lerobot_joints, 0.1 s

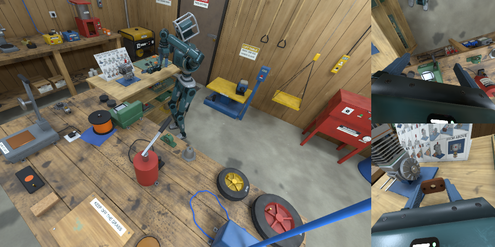R joints 16 60 -63 125 -29 -85 -70, 420 -326 940, 83 -42 -37, -49 -86 -12, 55. L joints 151 56 -118 88 -59 115 -150, 390 357 1351, 0 0 -100, 0 100 0, 110. Torso joints 488. Base. Camera 802 1532 1887, -37 -62 -69, -90 41 12
{"right_j1.pos": 15.7, "right_j2.pos": 60.1, "right_j3.pos": -63.4, "right_j4.pos": 125.4, "right_j5.pos": -29.4, "right_j6.pos": -85.0, "right_j7.pos": -70.2, "right_grip.pos": 50, "left_j1.pos": 150.9, "left_j2.pos": 56.2, "left_j3.pos": -118.4, "left_j4.pos": 87.6, "left_j5.pos": -58.8, "left_j6.pos": 114.9, "left_j7.pos": -149.7, "left_grip.pos": 100, "t1.pos": 488.1, "forward.pos": 0.0, "left.pos": 0.0, "turn_left.pos": 0.0}

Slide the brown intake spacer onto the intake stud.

{"right_j1.pos": 20.1, "right_j2.pos": 40.5, "right_j3.pos": -64.3, "right_j4.pos": 113.7, "right_j5.pos": -38.6, "right_j6.pos": -98.6, "right_j7.pos": -74.0, "right_grip.pos": 41, "left_j1.pos": 150.8, "left_j2.pos": 56.2, "left_j3.pos": -118.5, "left_j4.pos": 87.6, "left_j5.pos": -58.8, "left_j6.pos": 114.9, "left_j7.pos": -149.8, "left_grip.pos": 100, "t1.pos": 488.1, "forward.pos": -0.1, "left.pos": 0.0, "turn_left.pos": 0.0}
